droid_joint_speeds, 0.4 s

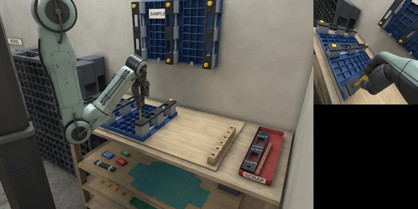R joints 1 -6 139 31 -105 -37, 416 106 1014, 1 2 -100, 62 78 2, 11, tips 19 41 148, 31 71 149, 7 71 149, -13 52 67. Torso joints 729. Base. Camera -75 -790 1447, 51 76 -40, 83 -56 -3

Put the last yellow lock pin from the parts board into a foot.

[0.00, -0.18, -0.23, -0.04, 0.35, -0.21, 1.00, 0.000, 0.000, 0.000, 0.000, 0.000, 0.000, 0.000, 0.000, 0.000, 0.000, 0.000, 0.000, 0.000, 0.000, 0.000, 0.000]
